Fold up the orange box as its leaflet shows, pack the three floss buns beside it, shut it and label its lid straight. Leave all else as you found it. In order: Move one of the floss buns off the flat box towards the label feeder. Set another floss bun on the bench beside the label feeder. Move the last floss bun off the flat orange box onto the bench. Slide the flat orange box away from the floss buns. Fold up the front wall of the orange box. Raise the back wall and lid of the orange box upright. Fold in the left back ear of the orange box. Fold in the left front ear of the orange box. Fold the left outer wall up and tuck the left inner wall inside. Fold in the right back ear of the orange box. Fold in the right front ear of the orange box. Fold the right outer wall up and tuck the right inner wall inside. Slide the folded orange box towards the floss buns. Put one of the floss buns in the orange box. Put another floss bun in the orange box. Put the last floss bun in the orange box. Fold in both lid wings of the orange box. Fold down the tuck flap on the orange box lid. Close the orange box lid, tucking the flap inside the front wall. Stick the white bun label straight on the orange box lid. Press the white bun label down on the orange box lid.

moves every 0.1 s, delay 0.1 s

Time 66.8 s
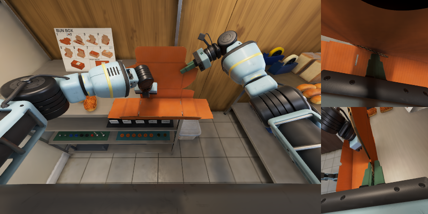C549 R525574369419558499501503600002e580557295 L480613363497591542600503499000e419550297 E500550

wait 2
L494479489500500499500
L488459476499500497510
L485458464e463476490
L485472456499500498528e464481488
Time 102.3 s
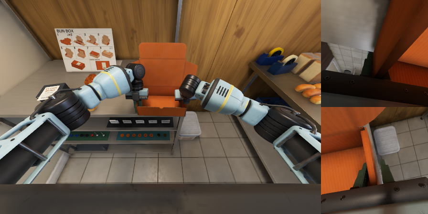C549 R533619359506589545600495497024e591572287 L468618337498590457600501497028e428562296 E500550

R500494502502501505482 L499492502496500499507
R500495502502500504500 L499479503503500499500e489487502
L499466504511500499500e471477501
L496460502517500500508e460475498
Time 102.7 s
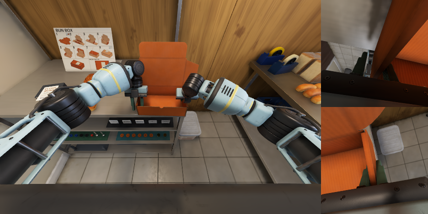C549 R533617360502589546600500496009e592572286 L468609339499593463600500497035e423557296 E500550

Re501497501 L492461498519499500500e456480493
R499500500500500500497 L483467491518496500511
L469484481515493501500
R499498499 L458499471513491501511
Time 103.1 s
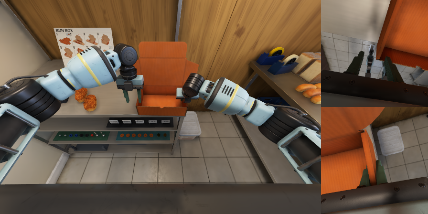C549 R533617360502588547600500496009e592571286 L462596336499599487600501501054e402551291 E500550

R497491501 L453505467511490501500
R491486504 L452504466511489502511
R478490512 L451505465511489502500e446497455
R465496518500499501500 L451505465511489502511
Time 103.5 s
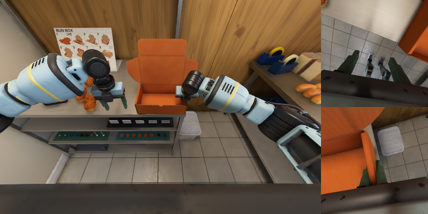C549 R530613361502588547600500496009e588569289 L442598322498600505599502517076e377552274 E500550

R459500521 L452505466511490502500
R459500521501499500500 L458504470510491502500
R459500521 L476502483
R460500521500499501500 L493501495
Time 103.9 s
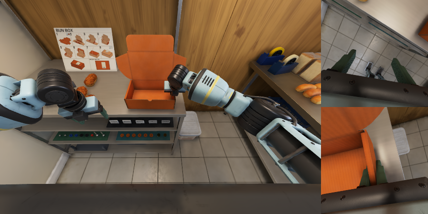C549 R513612370501588547600500498009e568567294 L423599309494598520595500531087e362550255 E500550

R463502521500498501500
R470506517 L501501501500500500500
R482511509
R494514502501500500507
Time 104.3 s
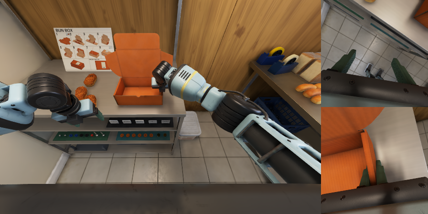C549 R498614378500589546600500500009e549564294 L423599308494598520595500531087e362550255 E500550

R501510500
hold
hold
R499501500500500500514
